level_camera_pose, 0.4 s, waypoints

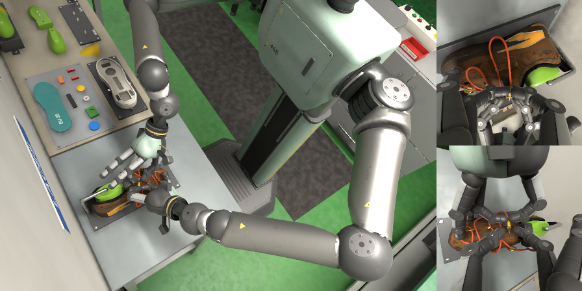R -56 831 331, -22 80 -56, -75 -51 -43, 12, tips 0 -16 145, 23 102 129, 0 14 147, -23 102 129. L -55 852 310, -64 58 51, -77 -47 -43, 0, tips 0 11 130, 23 -85 142, 0 -6 131, -23 -84 142. Base. Camera 1779, 18 86 48, 98 -20 0
R486708333478580444425449457012t500500500i500500500m500500500r500500500 L486713327436558551423453457000t500500500i500500500m500500500r500500500 B500500500

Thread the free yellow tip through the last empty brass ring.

R486707333478580444425449457000t500510500i500499500m500491500r500498501 L486713327437559550423454457001t500496497m500505497r500499500
